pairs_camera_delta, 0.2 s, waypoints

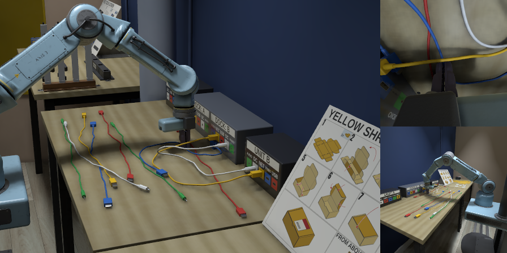R -14 55 1695, 3 97 26, -90 14 -41, 2. Base. Camera 608, 0 -95 -32

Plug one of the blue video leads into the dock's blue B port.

position x=-8 y=-17 z=-4 rotation rx=+0.0 ry=-2.8 rz=-1.0 grip=-2
